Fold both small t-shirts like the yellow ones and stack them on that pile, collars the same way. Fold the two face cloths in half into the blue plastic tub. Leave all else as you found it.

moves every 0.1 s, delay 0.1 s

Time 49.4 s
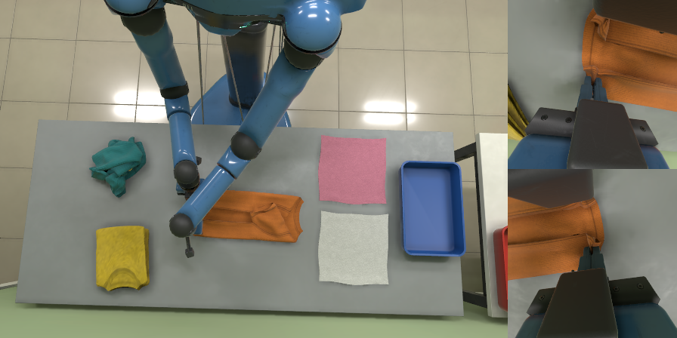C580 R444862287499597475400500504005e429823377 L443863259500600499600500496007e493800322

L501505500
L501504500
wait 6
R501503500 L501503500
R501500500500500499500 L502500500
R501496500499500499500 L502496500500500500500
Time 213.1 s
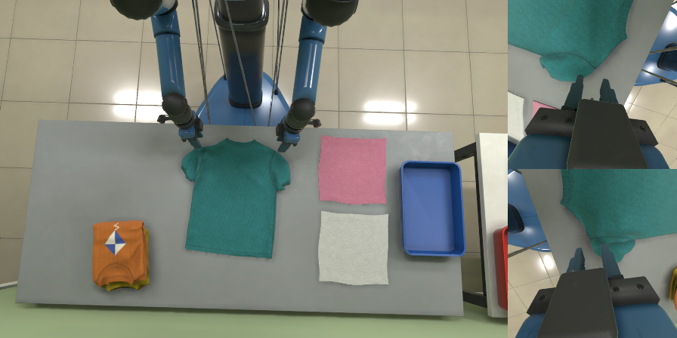C580 R448847336520594473498473404034e427774430 L524847333479594475495525597034e547775426

R495487492510504502500 L507487492510495497500
R494487490509503503500 L507487490510495497500
R494488490509503503500 L507488489509494497500
R497493494 L504493493505496498500
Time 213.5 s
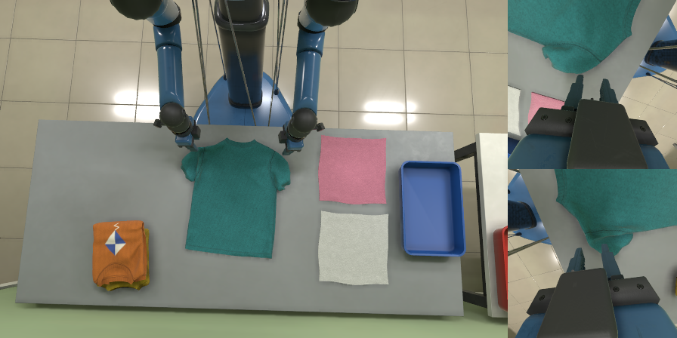C580 R446841332515598486494487401034e429779421 L527841329484598487488511599034e544779417

R499498498502501501500 L501498498
hold
hold
hold
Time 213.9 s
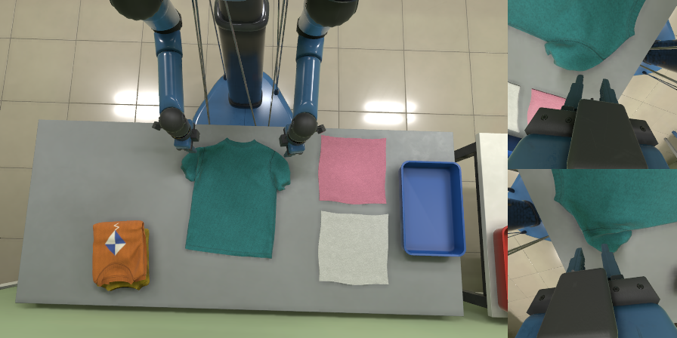C580 R445840331513599490492491401034e430781417 L528840328486598490485508599034e544781413

hold
L500500499
L500500499
hold
